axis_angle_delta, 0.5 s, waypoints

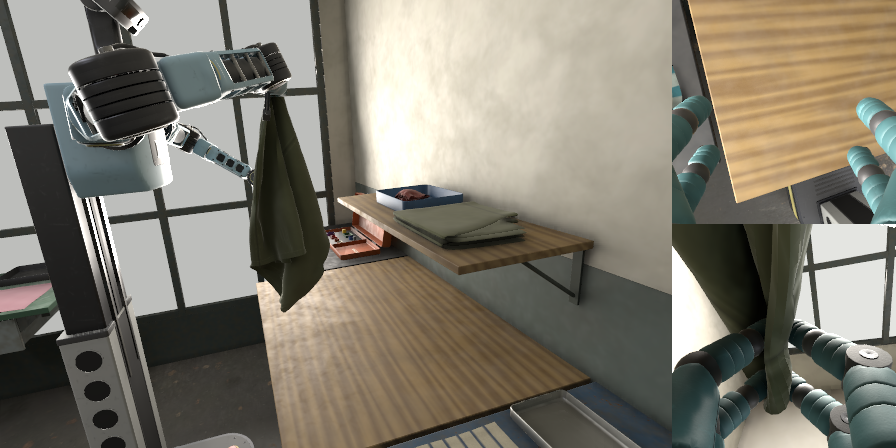R 398 -44 710, 9 100 0, -98 9 17, 0, tips 20 -8 132, 19 8 133, -19 1 130, -19 -13 131. L 446 374 236, 38 -32 -87, -22 -94 25, 90, tips 18 53 131, 19 -53 131, -19 -53 131, -19 53 131. Base. Camera 297 -990 589, 24 94 -25, 96 -27 -8

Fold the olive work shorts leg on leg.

right position: 0.0 0.0 0.0; rotation: 0.55 -0.83 0.08 0.1; thumb: -0.2 2.4 -1.4; index: 0.0 -3.6 -2.5; middle: 0.0 -2.9 -2.2; ring: 0.0 3.1 -1.8
left position: 4.4 -2.6 1.0; rotation: 0.50 -0.46 -0.73 107.0; gripper: 9.0; thumb: 0.0 0.0 0.0; index: 0.0 0.0 0.0; middle: 0.0 0.0 0.0; ring: 0.0 0.0 0.0
base: 0.0 0.0 0.0
